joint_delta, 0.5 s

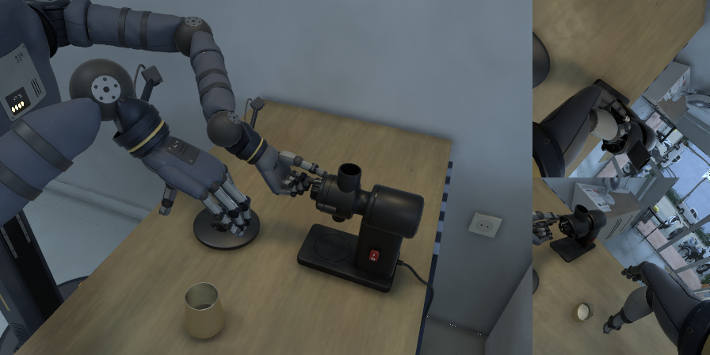R joints 77 53 -54 108 -119 92 -134, 569 -252 287, 0 0 -100, 100 0 0, 96, tips 15 -12 123, 21 106 124, 4 106 125, -13 107 122, -28 104 102. L joints 84 14 -103 79 29 -62 -113, 732 19 166, 97 -23 0, -7 -30 95, 8, tips 15 -29 124, 16 -60 126, 6 -44 66, -10 -42 59, -22 -41 53. Torso joints 731. Base. Camera 730 -697 717, -12 78 -61, 99 17 1

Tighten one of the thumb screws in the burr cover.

L391625670524641824625499t500498500i499497500m500500503r500502507l500502505 B500500500
